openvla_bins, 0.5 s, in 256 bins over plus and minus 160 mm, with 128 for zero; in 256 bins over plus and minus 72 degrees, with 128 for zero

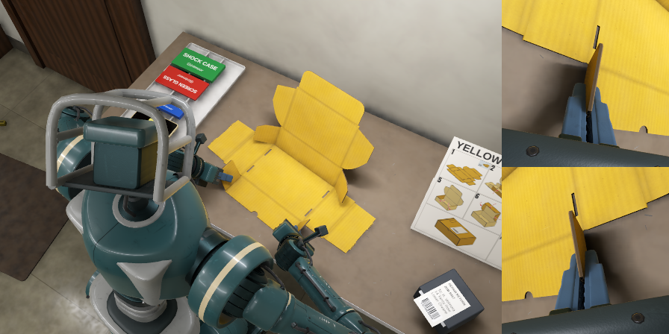R 125 178 1460, 14 -17 98, 68 73 2, 2. L -70 32 1564, 67 23 71, 65 28 -71, 2. Base. Camera 1366, -4 -54 -84

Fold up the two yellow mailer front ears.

142 112 127 104 103 146 1 137 111 126 94 110 138 1 128 128 128
